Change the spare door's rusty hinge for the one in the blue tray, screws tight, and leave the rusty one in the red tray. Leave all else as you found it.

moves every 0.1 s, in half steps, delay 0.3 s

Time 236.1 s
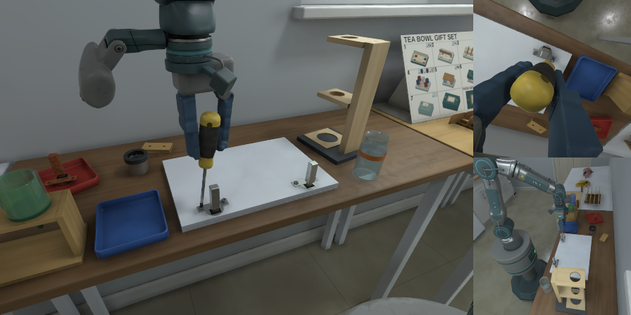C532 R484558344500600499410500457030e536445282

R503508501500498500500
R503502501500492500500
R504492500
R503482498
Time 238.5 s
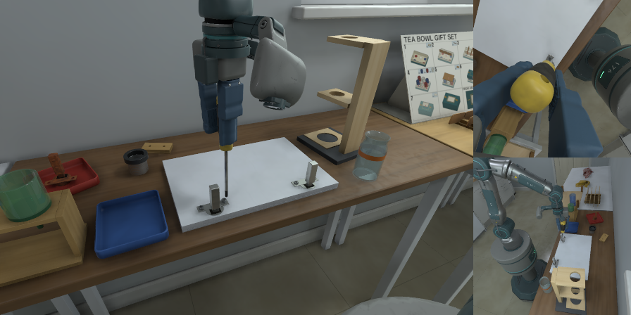C532 R498554348499600499572500431030e543443278

hold
hold
R502498499500500500500
hold
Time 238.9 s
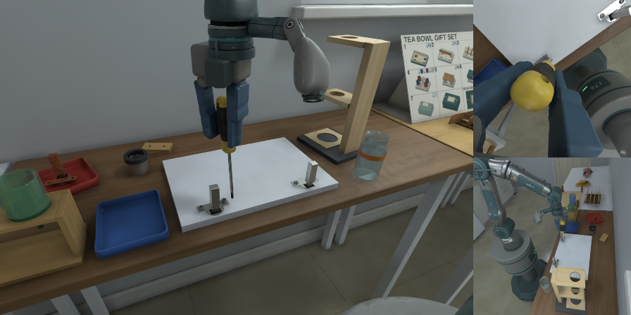C532 R499554347500600500586500448030e543443278

hold
R491496501500498500500
R483496503
R479498504
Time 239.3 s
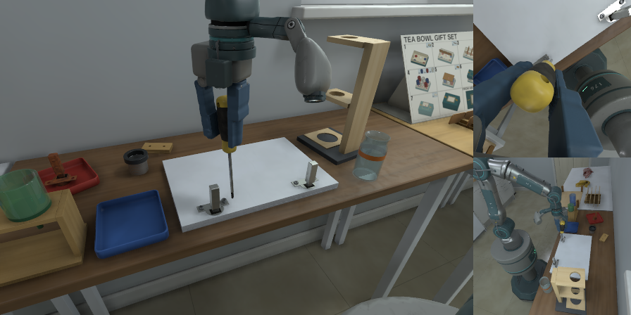C532 R499554347500600500586500448030e543443278

R482500505
R487504501
R498508501499498503500
R503514501
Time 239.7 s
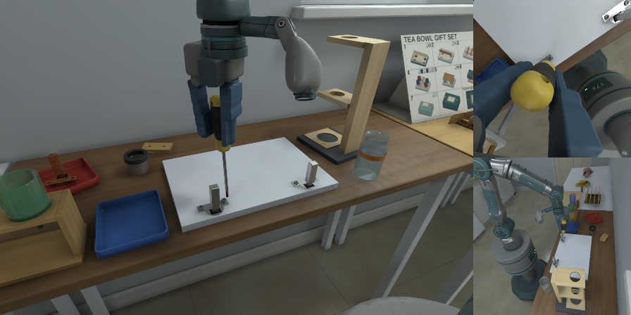C532 R495554348501600500586499449030e541444280

R503514498501502502500
R500510496502512499500
R501508497500528500500
R502508499498560501500
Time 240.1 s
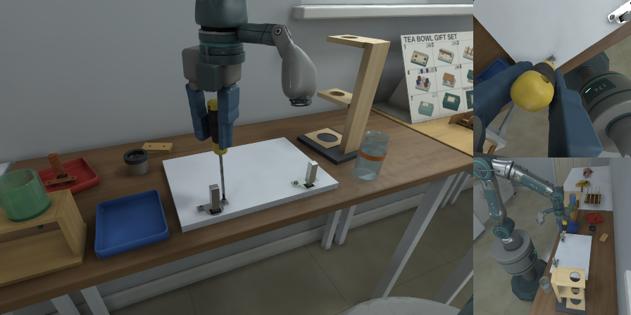C532 R495557349499600499586500449030e541444281

R502508499498586501500
R501508497500568500500
hold
hold
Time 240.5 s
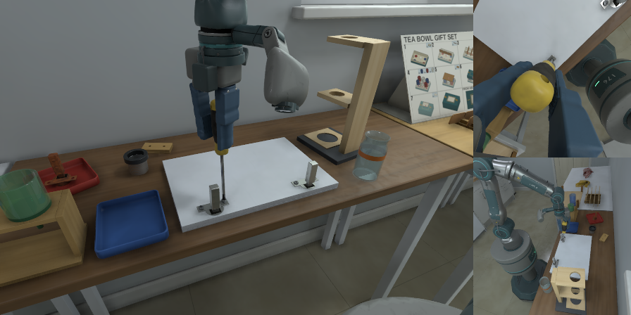C532 R495557349500600499562499422030e540444282

hold
R503508498501550502500
R505508497501600502500
R505508497501628502500
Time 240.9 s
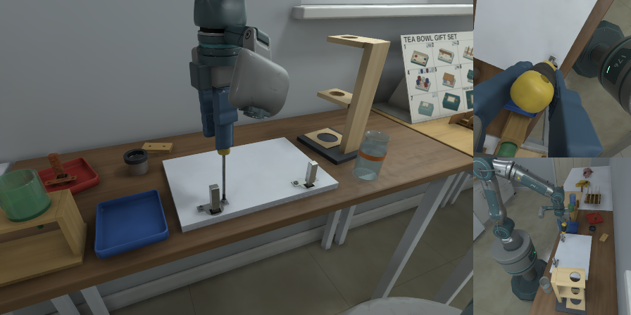C532 R495557349500600499552499414030e540444282

R503508498500628500500
R502508496500628500500
R500508496502628499500
R501508494503628501500
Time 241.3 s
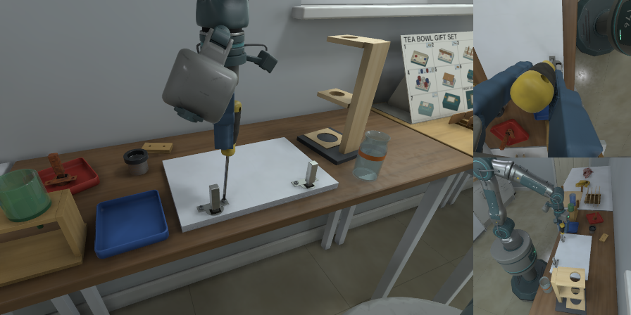C532 R495557349500600499489499401030e541444281

R502508496503628501500
R503508498501630502500
R502508499500630500500
R501508497502628499500
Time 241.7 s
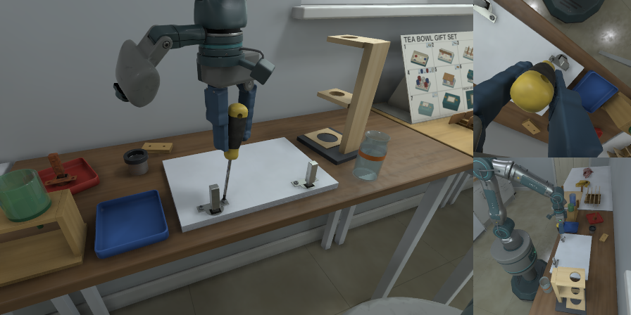C532 R495557348500600499411499455030e541444281

R501508497502628499500
R501508497503628498500
R502508499502628499500
R502508499502628499500
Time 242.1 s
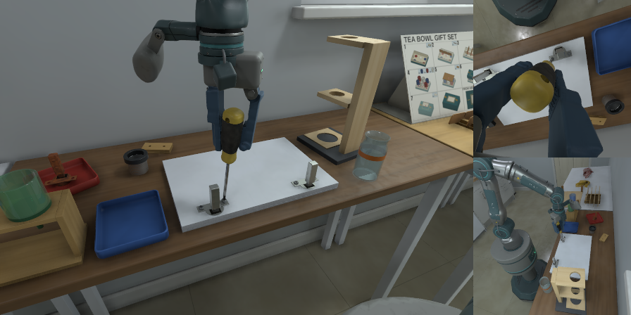C532 R495557348499600499405500530030e541444281

R502508499502630499500
R500508500501630497500
R500508500501628497500
R503508501499628498500
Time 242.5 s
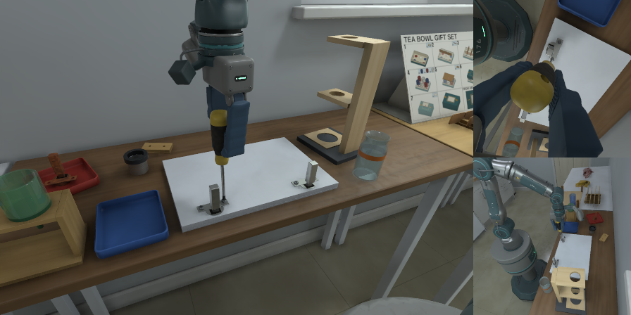C532 R495557348499600499474500597030e541444281

R503508498502620499500
R503508498502580499500
hold
R502508499499506498500
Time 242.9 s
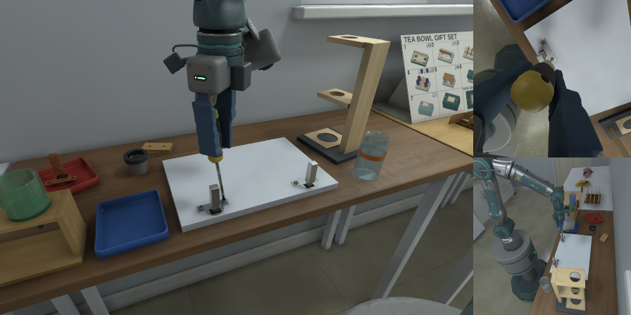C532 R494557348499600499557501582030e541444281

hold
hold
R501498497
R502488499500492500500
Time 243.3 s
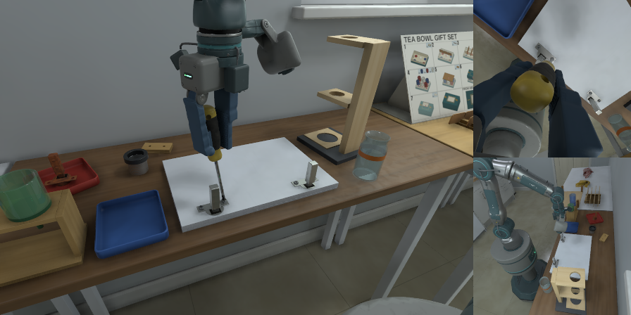C532 R494557349500600499569501573030e540444281

R501486497500454500500
R502488496500412500500
R503494493503388501500
R502496496501384502500
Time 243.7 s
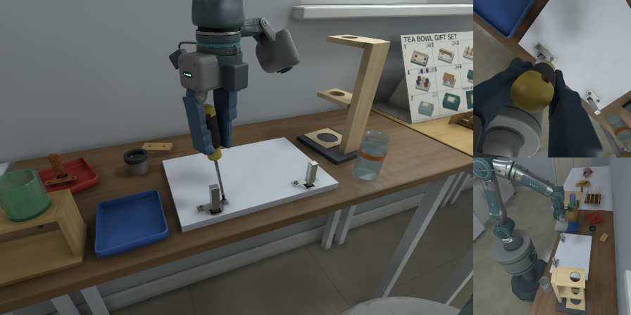C532 R494556349500600499560501580030e541444281

R502496496501384502500
R501498497500384500500
R502498496500384500500
R502498496500382500500
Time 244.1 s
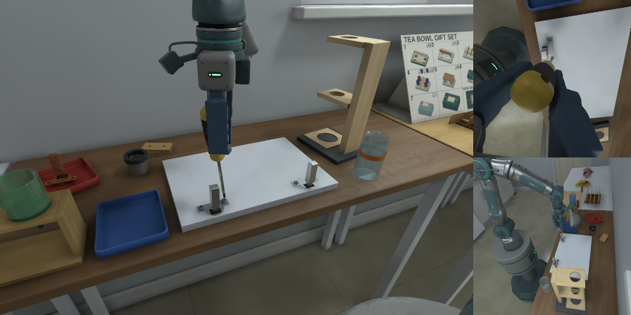C532 R494555348500600500485500599030e541444280

R505498497501382502500
R505498497501382502500
R503498498500384500500
R503498501499382498500
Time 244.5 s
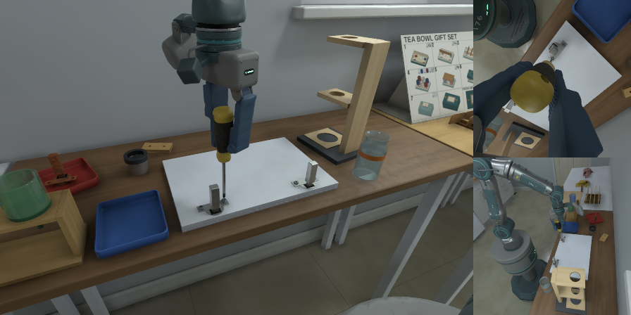C532 R495555348500600500417500556030e541444280

R501498502499382498500
R504498502498382501500
R504498500500382500500
R504498500500382500500
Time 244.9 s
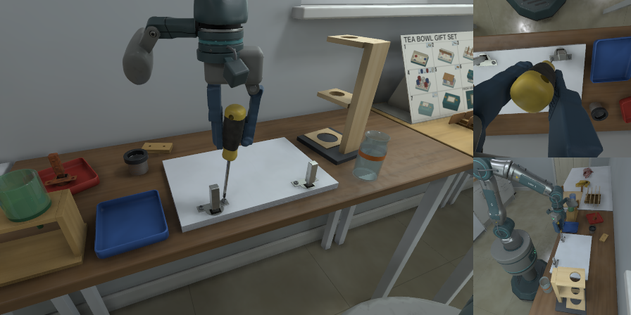C532 R495555348500600500402500478030e542444280

R503498501500382500500
R499496503499382498500
R499498503499382498500
R499498498502382499500
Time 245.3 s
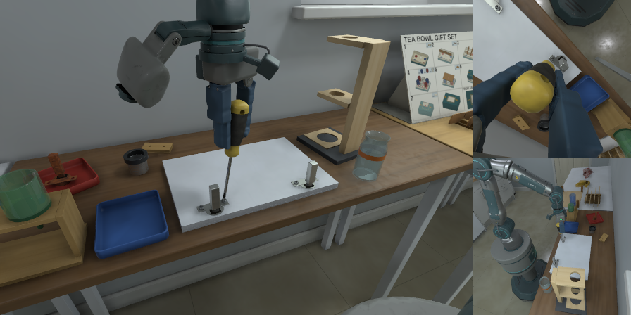C532 R496555348499600500450499414030e542444280

R500498500500382500500
R500496500500382500500
R501498502500384500500
R499498498502390499500
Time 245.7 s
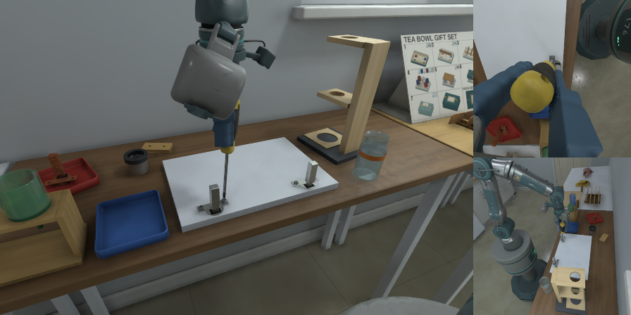C532 R495555349500600500529500404030e541444280

R499500498502428499500
R499504498502470499500
R502510499
R501514497
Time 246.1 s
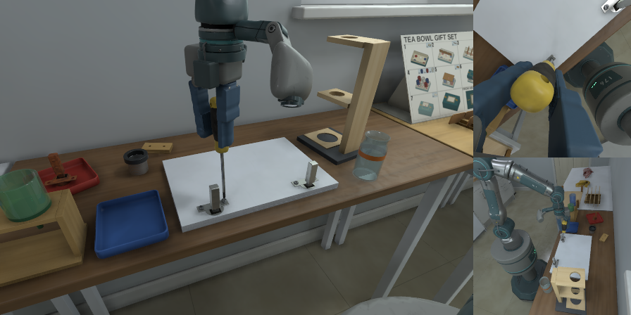C532 R495555349500600500585500447030e541444281

R501510497500510500500
R502508499500528500500
R505508497501566502500
R505510497501602502500
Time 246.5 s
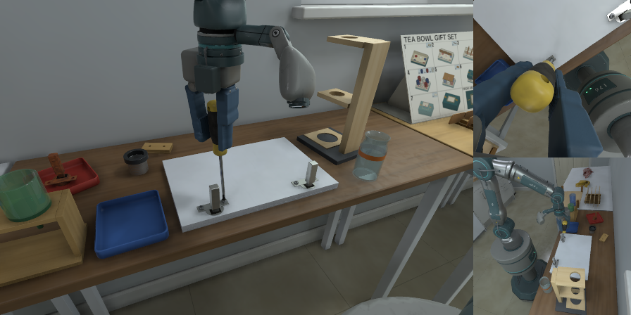C532 R495557349500600500585500447030e540444282

R505510497501622502500
R503510498498628501500
R502510496500628500500
R502510496500628500500
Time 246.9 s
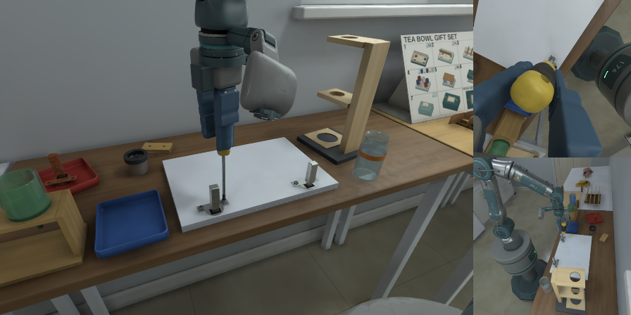C532 R495557349500600500540500408030e541444281

R502510496500628500500
R504510495501628502500
R503510493503628501500
R501510494503628501500
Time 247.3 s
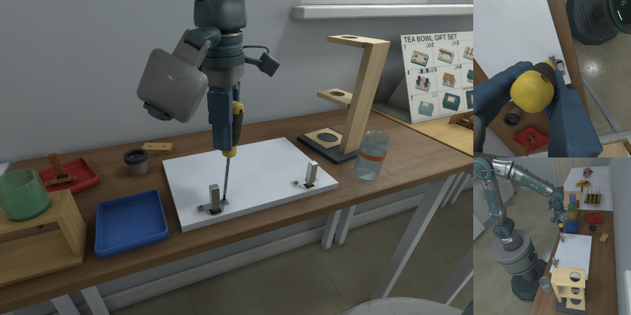C532 R495557348500600499455499411030e540444281

R501510497500628500500
R501510497500628500500
R501510497500628500500
R498510497502628499500
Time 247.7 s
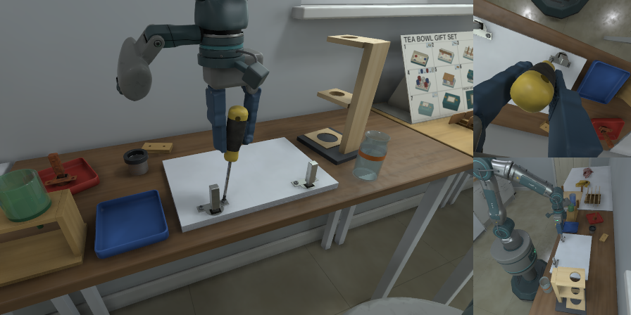C532 R495557348500600500402500478030e541444281

R500510500500628500500
R500510500500628500500
R503510498501628502500
R502510496503628501500
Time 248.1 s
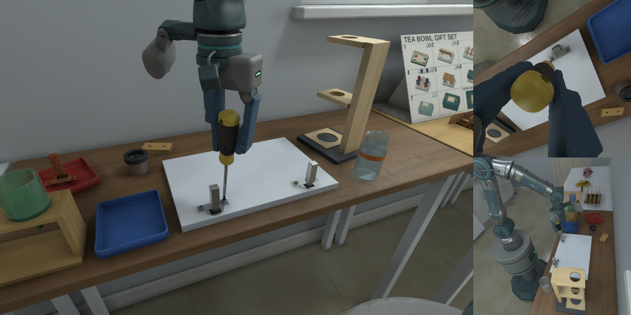C532 R494557348500600499421501561030e540444281

R501510497502628499500
R498510501499628498500
R498510501499628498500
R503510501500620500500
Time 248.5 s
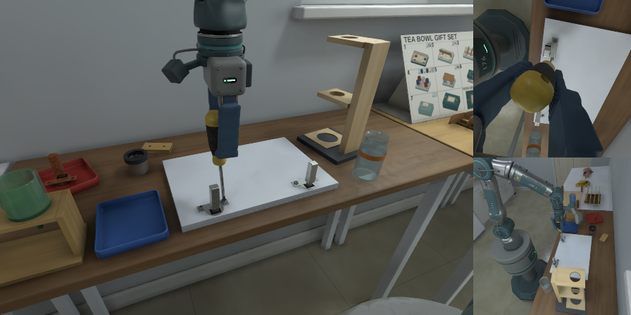C532 R494557348499600500497500600030e541444281

R503510498501580502500
hold
hold
R503510498500502500500
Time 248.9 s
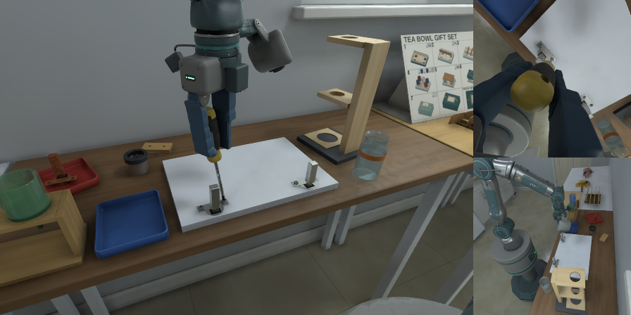C532 R494557348500600500567500574030e540444281

hold
hold
R502498496
R503490498500492500500
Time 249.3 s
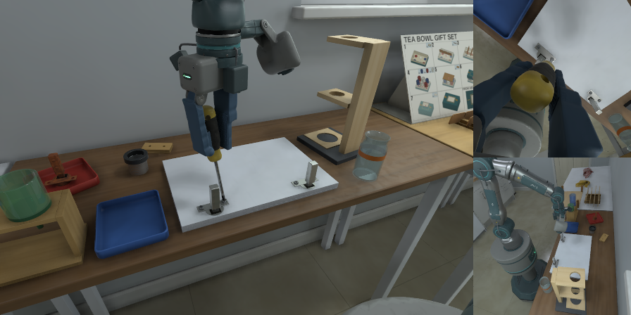C532 R494557348500600500569500572030e540444281

R502486496500454500500
R501488497500412500500
R501494497500388500500
R501498497500384500500
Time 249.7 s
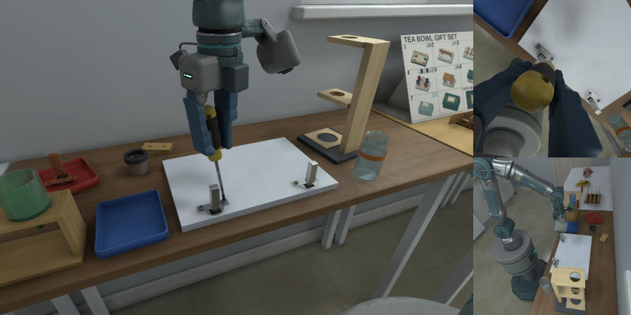C532 R494556348500600500560500580030e541444280

R501498497500384500500
R504498495501382502500
R504498495501382502500
R504498495501382502500
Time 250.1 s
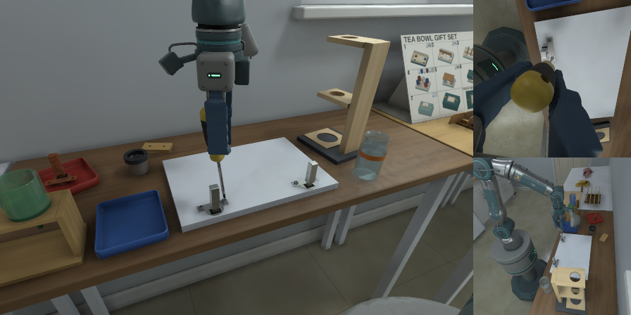C532 R494556348500600499486501599030e541444280

R502498499500384500500
R503498498500382500500
R503498498500382500500
R503496498500382500500
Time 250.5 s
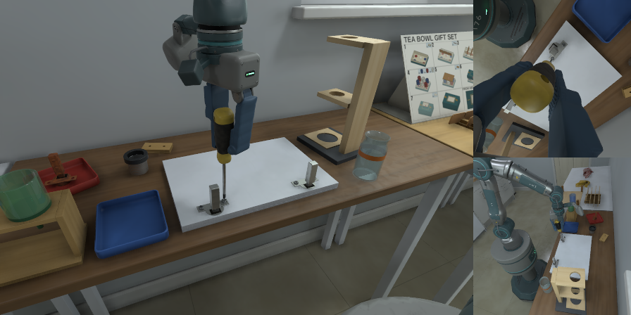C532 R495556348500600500418500557030e541444280

R504496500500384500500
R505498504498382501500
R501498502499382498500
R501498502499382498500
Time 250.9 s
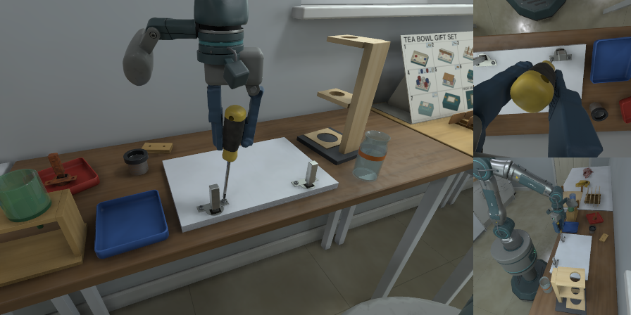C532 R495556348500600500401500488030e542444279

R503498501500382500500
R503498501500382500500
R501498502500382500500
R499498498502382499500
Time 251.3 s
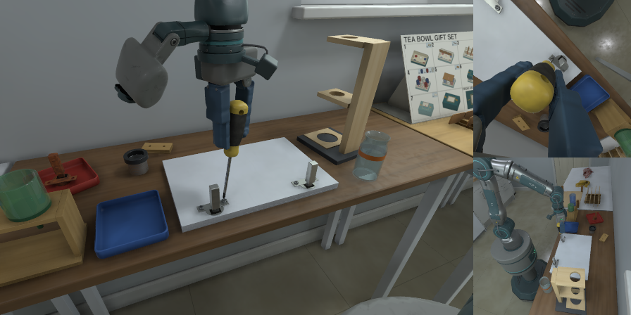C532 R495556348500600499441500419030e541444280

R500498500500382500500
R499498498502382499500
R500498500502382499500
R499498498502390499500
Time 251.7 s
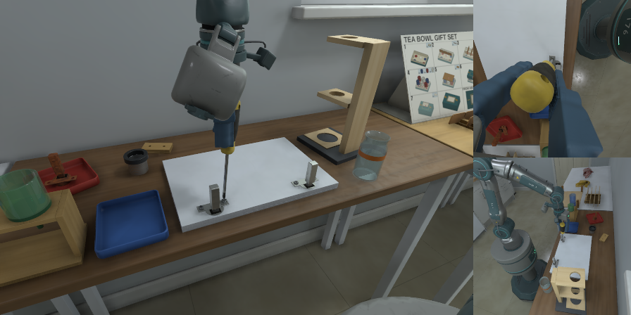C532 R495556349499600500529500404030e541444280

R502500499500428500500
R502504499
R500510500500496500500
R500514500
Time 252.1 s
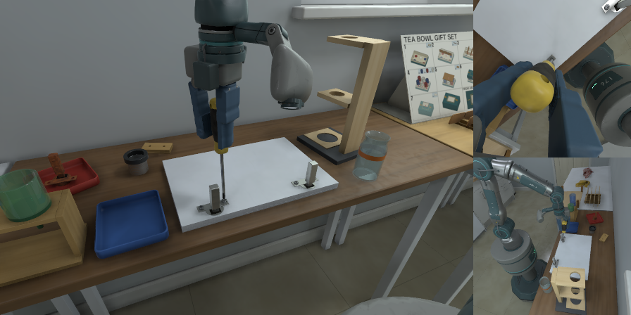C532 R495556349500600500585500447030e541444281

R502510499500510500500
R502510499500528500500
R502510496502566499500
R502510496502602499500
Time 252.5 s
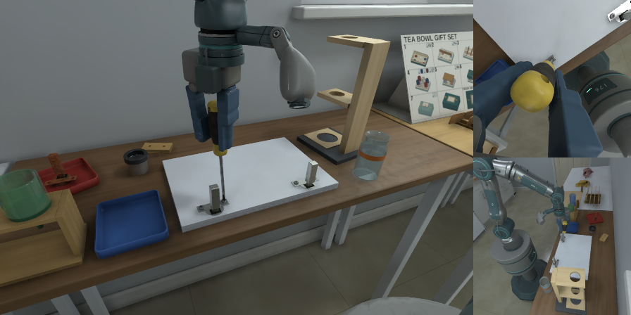C532 R495557349500600499585500447030e540444282

R503510498500622500500
R503510498500628500500
R504510495501628502500
R503510493503628501500
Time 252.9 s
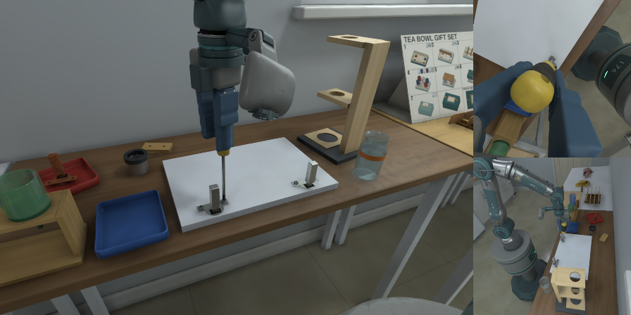C532 R495557349500600500540500408030e540444282

R504510495501628502500
R501510497500628500500
R501510497500628500500
R502510496501628502500
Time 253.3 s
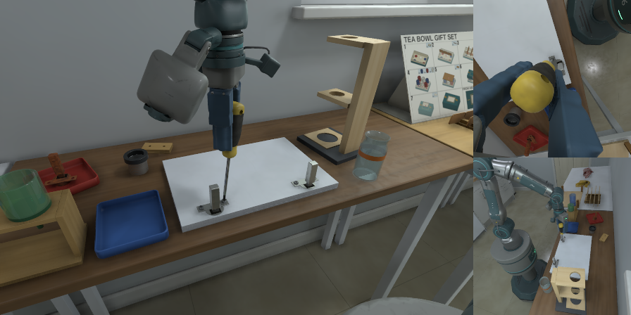C532 R495557348500600500464500407030e541444281

R502510496501628502500
R501510494503628501500
R500510496502628499500
R498510497502628499500
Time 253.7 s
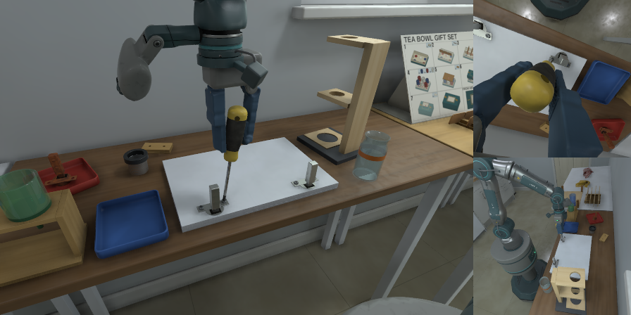C532 R495557348500600499405500468030e540444281

R500510500500628500500
R500510500500628500500
R502510499501628502500
R499512498502628499500
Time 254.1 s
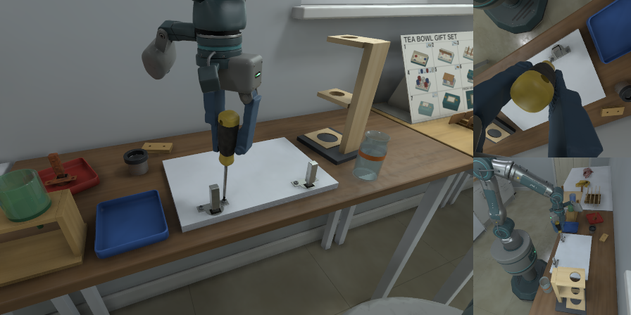C532 R494557348500600500421501562030e540444281

R503512501500628500500
R502512499500628500500
R503512501500628500500
R501512497502620499500
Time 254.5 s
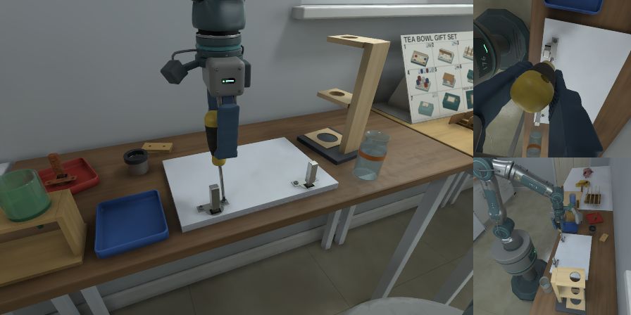C532 R494557348500600500497500600030e540444282

R502512499500580500500
R503512498500534500500
hold
hold
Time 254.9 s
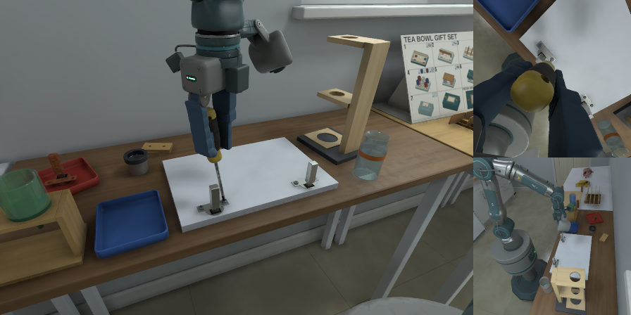C532 R494557348500600500567500574030e540444281

hold
R502500496
R502492496500494500500
R502488496500456500500
R502488496500412500500
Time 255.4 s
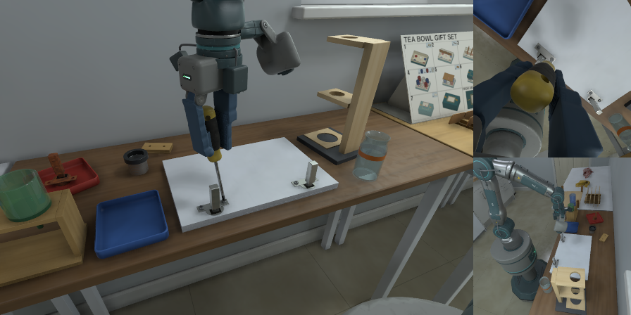C532 R494557349500600500569500572030e540444281

R501494497500386500500
R501498497500384500500
R502498496501384502500
R504496495501382502500
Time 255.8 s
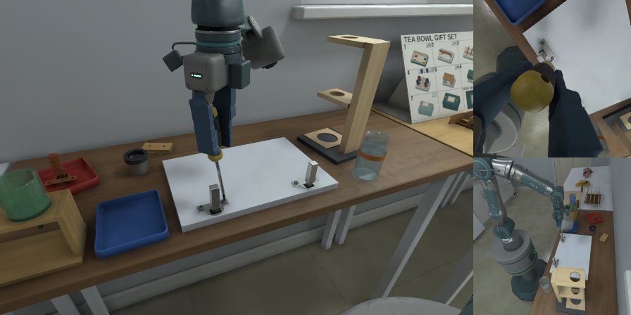C532 R494556348500600500526500597030e541444281

R504496495501382502500
R503498498500382500500
R504498500498384501500
R504498500498382501500
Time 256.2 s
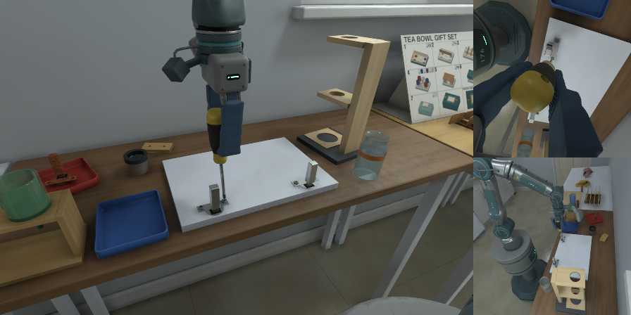C532 R495556348500600500456500590030e541444280

R503498498500382500500
R503498501500382500500
R503498501500382500500
R504498500500382500500
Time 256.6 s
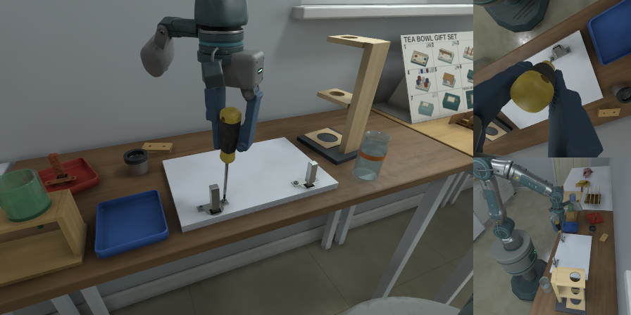C532 R495556348500600500402500519030e541444280

R504498500500382500500
R503498501500384500500
R499498503499384498500
R499498503499382498500
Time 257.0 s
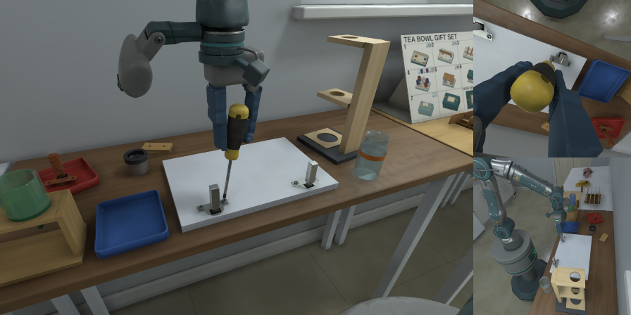C532 R496556348500600500419500441030e542444280

R501498502500382500500
R500498500500382500500
R501496497502382499500
R499496498502382499500
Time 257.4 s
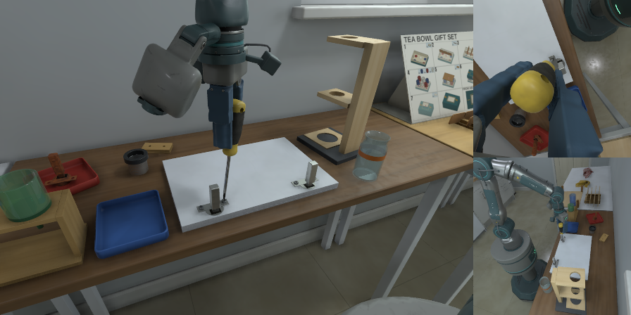C532 R495556349500600499488499401030e541444281

R500498500500382500500
R500500500500390500500
R499502498502428499500
R499504498502470499500
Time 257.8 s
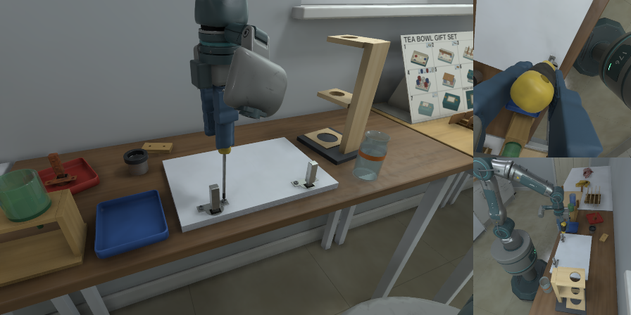C532 R495556349500600499565500424030e541444281

R499508498
R502514499
R503512498501510502500
R503512498501528502500
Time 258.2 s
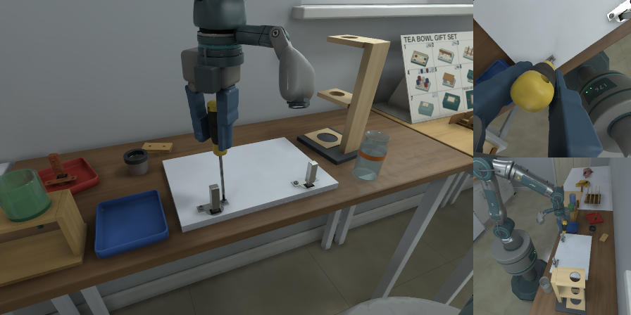C532 R495557349500600500586500448030e540444282

R502512499500566500500
R503512498500602500500
R503512498500624500500
R505512497501628502500
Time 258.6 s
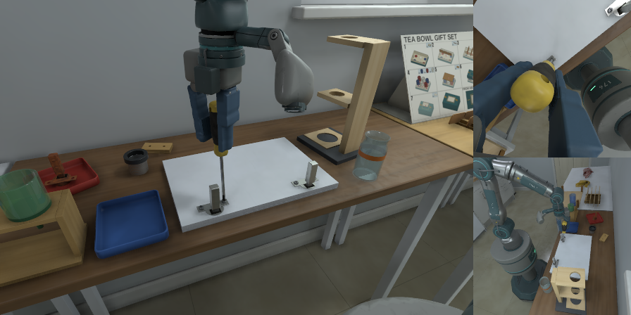C532 R495557349500600500573500432030e540444282

R504512495501628502500
R504512495501628502500
R502512496500628500500
R501512497500628500500
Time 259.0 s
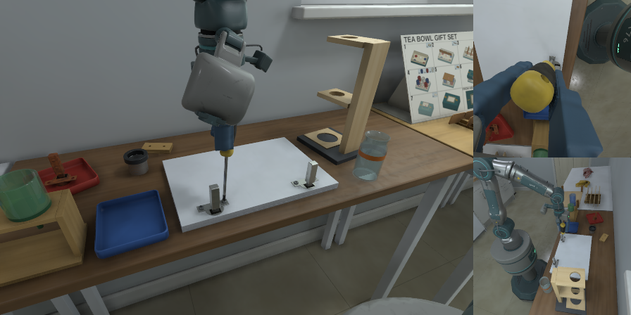C532 R495557348500600500496500400030e540444281

R501512497500628500500
R501512494503628501500
R501512494503628501500
R501512494503628501500
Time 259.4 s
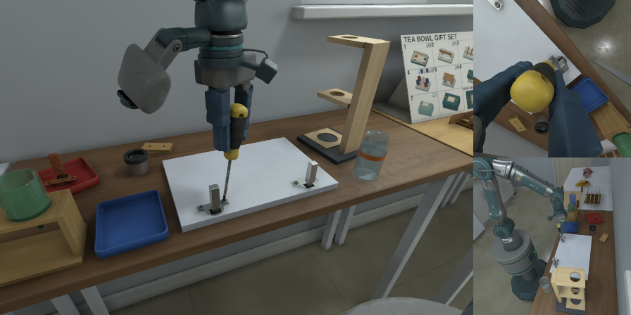C532 R495557348500600499428500431030e540444282

R499512498500628500500
R500512500500628500500
R500512500500628500500
R499512498502628499500
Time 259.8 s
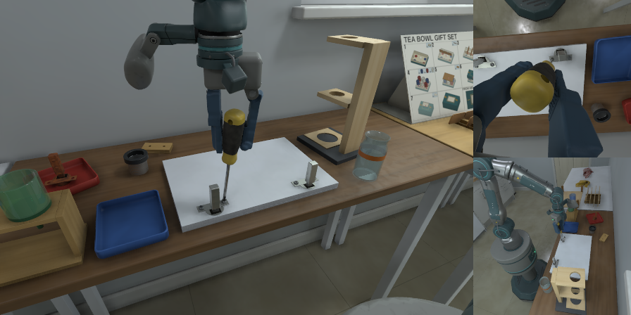C532 R495557348500600500402500522030e541444281

R499512498502628499500
R499512498502628499500
R504512500501628502500
R504512500501628502500
